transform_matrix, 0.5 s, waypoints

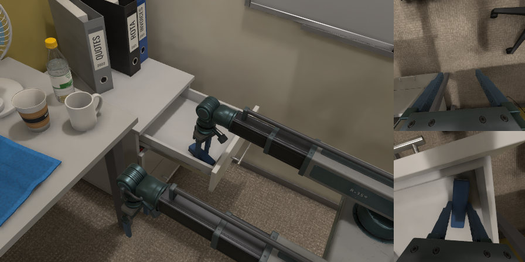R 658 -194 514, 0 0 -100, 32 95 0, 35. L 687 169 514, 0 -1 -100, 0 100 -1, 80. Camera 325 547 1476, 31 -62 -72, -86 -51 7
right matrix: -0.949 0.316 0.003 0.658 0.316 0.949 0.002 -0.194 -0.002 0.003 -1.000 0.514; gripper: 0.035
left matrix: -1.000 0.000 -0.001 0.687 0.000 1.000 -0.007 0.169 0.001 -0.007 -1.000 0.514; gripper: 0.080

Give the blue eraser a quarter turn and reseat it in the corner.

right matrix: -1.000 0.010 0.001 0.651 0.010 1.000 0.000 -0.179 -0.001 0.000 -1.000 0.514; gripper: 0.001
left matrix: -1.000 0.000 -0.001 0.687 0.000 1.000 0.001 0.169 0.001 0.001 -1.000 0.514
